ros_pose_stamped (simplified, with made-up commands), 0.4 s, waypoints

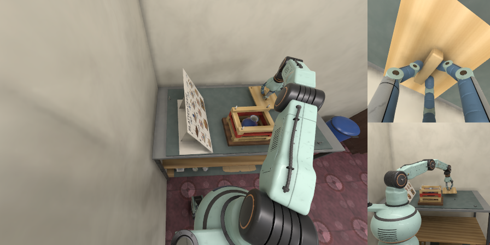R 652 -386 93, 18 -10 -98, 2 99 -10, 27, tips 0 -20 151, 18 12 150, -18 12 149. Base. Camera 38 206 737, 54 -3 -84, -5 -100 0
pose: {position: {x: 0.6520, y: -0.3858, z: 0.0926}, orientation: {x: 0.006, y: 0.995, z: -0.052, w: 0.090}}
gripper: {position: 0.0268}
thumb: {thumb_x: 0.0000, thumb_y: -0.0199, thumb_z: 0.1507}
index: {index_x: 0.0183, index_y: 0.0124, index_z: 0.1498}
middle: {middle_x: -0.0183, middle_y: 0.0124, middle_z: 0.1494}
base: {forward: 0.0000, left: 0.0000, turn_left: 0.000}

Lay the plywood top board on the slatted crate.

pose: {position: {x: 0.6302, y: -0.3531, z: 0.1910}, orientation: {x: 0.057, y: 0.993, z: -0.057, w: 0.087}}
gripper: {position: 0.0118}
thumb: {thumb_x: 0.0000, thumb_y: -0.0143, thumb_z: 0.1489}
index: {index_x: 0.0185, index_y: 0.0087, index_z: 0.1493}
middle: {middle_x: -0.0186, middle_y: 0.0087, middle_z: 0.1488}
base: {forward: 0.0000, left: 0.0001, turn_left: 0.000}
